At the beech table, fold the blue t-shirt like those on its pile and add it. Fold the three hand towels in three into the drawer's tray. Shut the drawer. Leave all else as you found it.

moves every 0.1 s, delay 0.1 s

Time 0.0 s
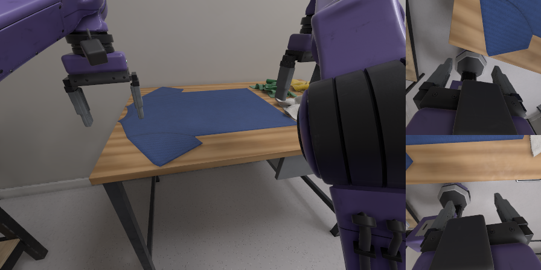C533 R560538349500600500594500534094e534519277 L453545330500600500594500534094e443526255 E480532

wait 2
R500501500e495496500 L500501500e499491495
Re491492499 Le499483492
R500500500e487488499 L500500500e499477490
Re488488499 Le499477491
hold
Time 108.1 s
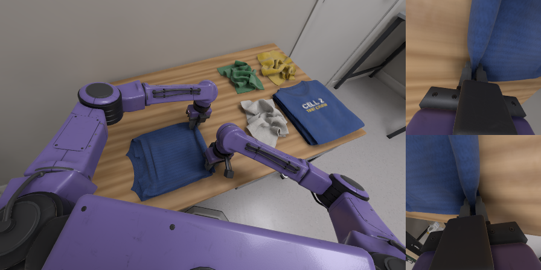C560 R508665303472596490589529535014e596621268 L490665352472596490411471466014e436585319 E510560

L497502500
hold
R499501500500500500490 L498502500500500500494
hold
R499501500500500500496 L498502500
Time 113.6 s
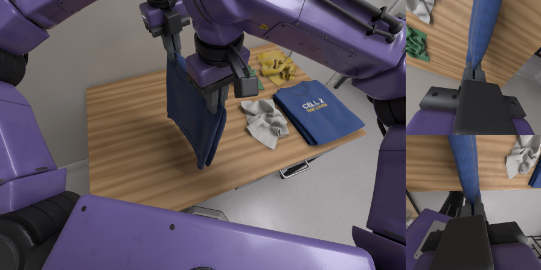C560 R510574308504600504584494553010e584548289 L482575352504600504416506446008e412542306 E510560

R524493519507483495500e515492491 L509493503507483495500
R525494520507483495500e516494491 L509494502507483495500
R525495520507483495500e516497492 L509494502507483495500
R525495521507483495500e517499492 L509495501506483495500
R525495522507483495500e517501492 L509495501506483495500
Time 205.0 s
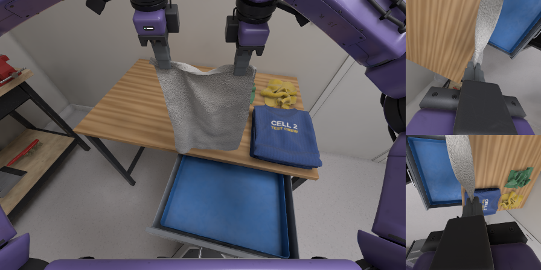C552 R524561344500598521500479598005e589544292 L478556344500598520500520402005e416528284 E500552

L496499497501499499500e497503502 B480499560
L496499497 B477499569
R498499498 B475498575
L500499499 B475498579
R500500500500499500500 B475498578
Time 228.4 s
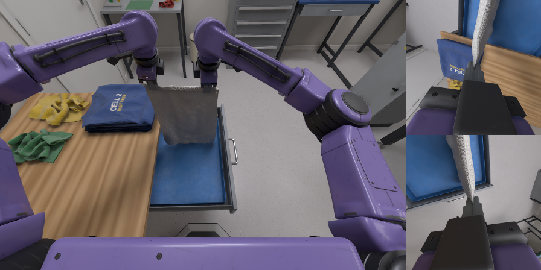C556 R506606367499597526497474597005e574571306 L457601366486596526499526403005e404549293 E500556

R500511496 L499511495
R500510491 L499510492
R501509487 L500509487
R502508482e512505498 L501508482
R502509479e512506498 L501508479
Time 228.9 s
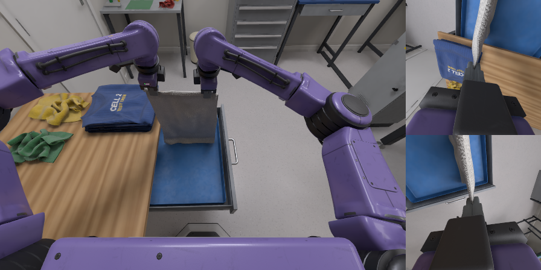C556 R506610364499597526497474597005e576573306 L457606363486596526499526403005e402551293 E500556

R501511477e512506498 L500511477
R501514476e512506498 L500514476
R501519475499501500500e512508497 L500519474e491504495
R502523473e513511496 L501522473499500500500e490506495
R501525472 L501525472e489507495
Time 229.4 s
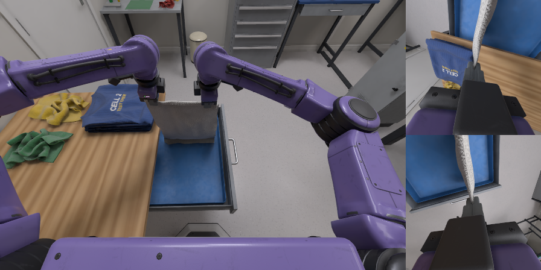C556 R506615356499597526497474597005e581575305 L457610354486596526499526403005e398551290 E500556

R502527471499500500500 L501527471498500501500e489508495
R501527471 L501527471
R501526472498500500500 L500526472
R501525473 L501526473499500500500
R502525474498500500500 L500525473498500500500
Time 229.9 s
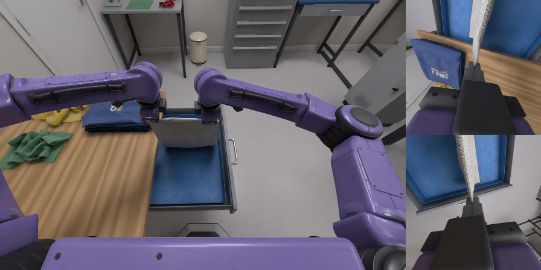C556 R506626344499597525497475597005e586580303 L458621343485596524499525403005e394554288 E500556

R502524474e507512496 L501524474
R501523475498500500500e506513496 L500523475498500500500
R501521478 L501521478
R501519481 L500519481498500500500
R501515484499500499500 L500516484
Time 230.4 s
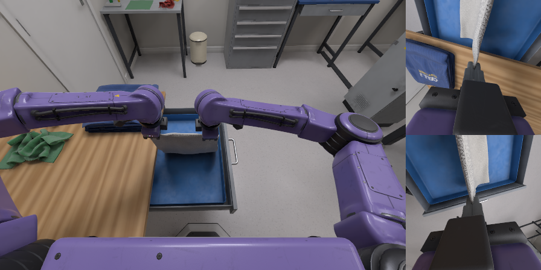C556 R507635335499597522497478597005e589585302 L458630334486596522500523403005e392557287 E500556

R501512488 L500512488e498507500
R501507492499500500500 L500507492
R500504496 L500503496
hold
hold
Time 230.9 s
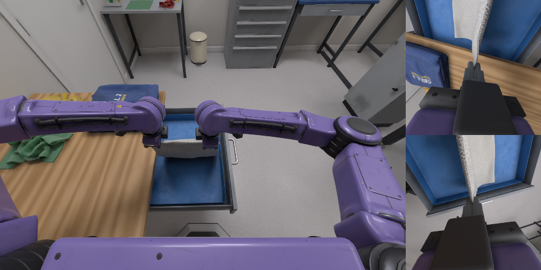C556 R507640330499598521497479598005e590587301 L458635328486597521500521402005e391559287 E500556

hold
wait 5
R501500497 L500500497
R501500495 L500500494
R501500491 L500500490
R501499487 L500500487
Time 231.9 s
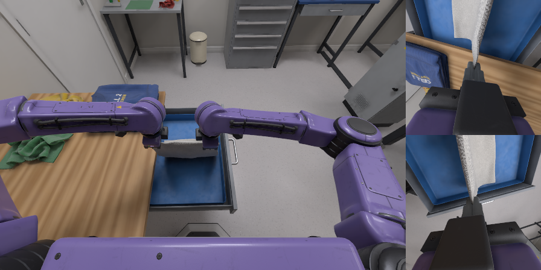C556 R507640329499598521497479598005e590587301 L458635328486597521500521402005e391559287 E500556

R501499484e502500499 L500500485
R501500483e501501499 L500500484
R501500483e501501499 L500499483
R501500483e502499499 L500499482
R501500483e502499499 L500500483
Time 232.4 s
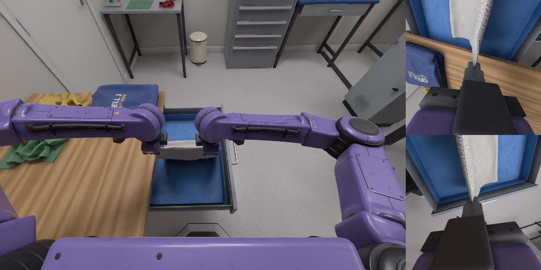C556 R507640323499598521497479598005e591586300 L458635322486597521500521402005e389558285 E500556

R501500484 L500500484
R501500486 L500500486
R501500489 L500500489
hold
L500500497
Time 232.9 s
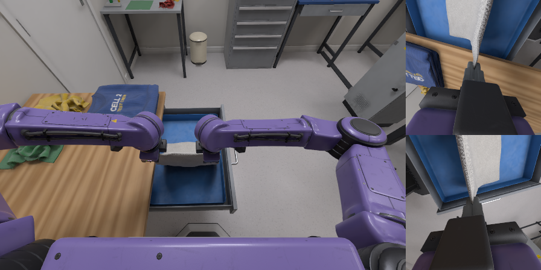C556 R507641317499598521497479598005e591586300 L458636316486597521500521402005e388558284 E500556

hold
hold
hold
hold
hold
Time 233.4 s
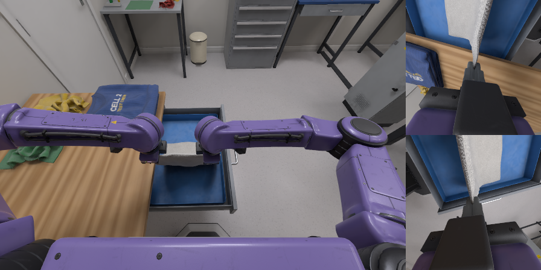C556 R507641316499598521497479598005e592586300 L458636315486597521500521402005e388558284 E500556

hold
hold
hold
hold
hold
